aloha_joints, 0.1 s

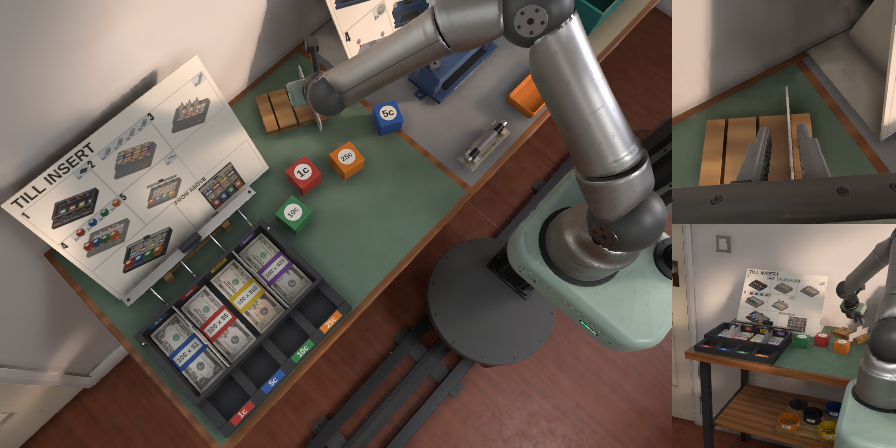R joints 96 48 36 97 -94 49 -67, 156 -650 94, -29 -60 -74, -90 44 0, 24. Torso joints 521. Base. Camera 590 -143 1038, -24 -23 -94, -70 71 1
[1.674, 0.840, 0.626, 1.694, -1.643, 0.862, -1.173, 0.22, 0.521, 0.000, 0.000, 0.000]

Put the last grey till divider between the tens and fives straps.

[1.684, 0.846, 0.619, 1.676, -1.635, 0.859, -1.185, 0.22, 0.521, 0.000, 0.000, 0.000]
